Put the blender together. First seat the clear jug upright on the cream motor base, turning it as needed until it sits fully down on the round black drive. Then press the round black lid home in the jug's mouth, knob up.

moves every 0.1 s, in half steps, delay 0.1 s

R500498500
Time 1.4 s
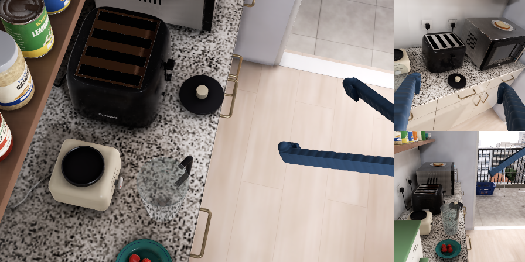C563 R577766397450563560571489570190e598614276

R494502499500498500500
R486506497499494498500
R472516494497490499500
R455524493497484499500
R439534490496476498500
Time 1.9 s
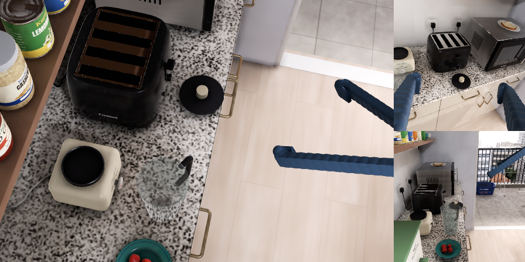C563 R573769396447564556566489574190e598615278

R426542486493470497500
R418548484493466497500
R415550483494466499500
R417550482494466499500
R416548480496466498500
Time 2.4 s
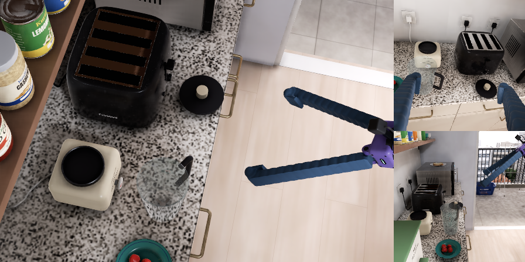C563 R554780392437568538545492589190e597622293

R416548480496466498500
R417548482494468499500
R419548481494468499500
R418550479496468498500
R418550479497468499500
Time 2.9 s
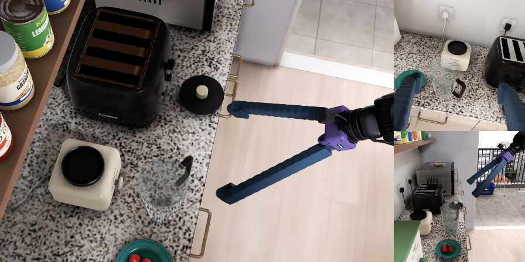C563 R529796387431571510510496599190e590632312

R418548479497468499500
R427544483497472499500
R437536483497476499500
R454526487500482500500
R471516492500490500500
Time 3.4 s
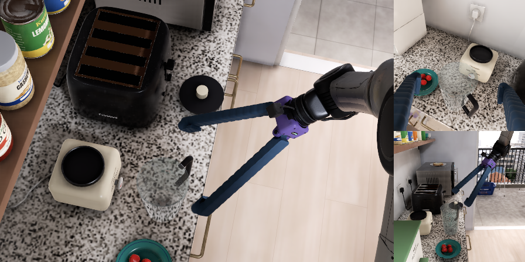C563 R509808382432573488483500598190e578644329

R487506494500496500500
hold
hold
hold
hold
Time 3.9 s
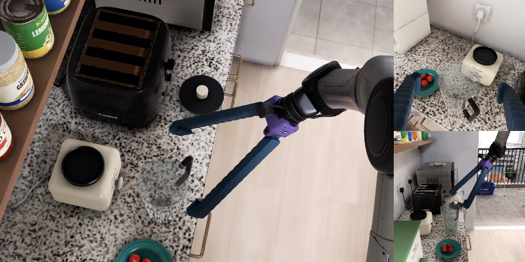C563 R506810381433573486479500598190e575647332

hold
R500496500
R502494499
hold
hold
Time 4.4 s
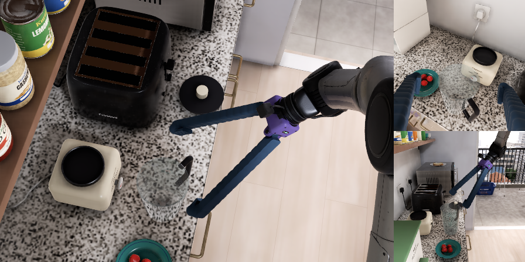C563 R506810381433573486480500598190e575646331

R498500501
R493508500
R486518497500500500496
R474534493
R462550493500500500492
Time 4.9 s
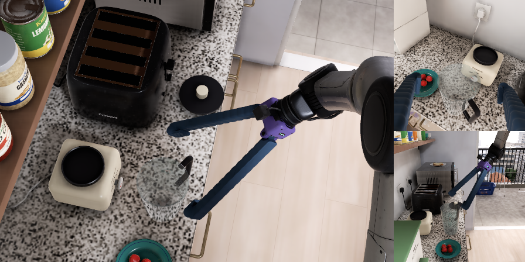C563 R504813381433573486479500598186e574648333

R455562493
R451566491501500502495
R455560489
R461552492502502499495
R470542493
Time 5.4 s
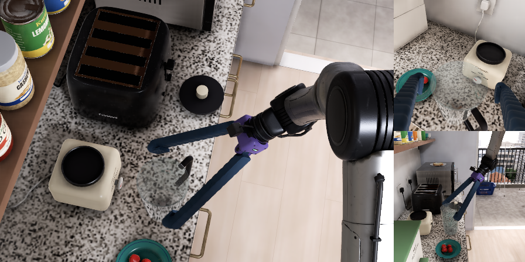C563 R492830378433572485479501598173e566658342

R475532495
R483520496
R492508498
R499502498
hold
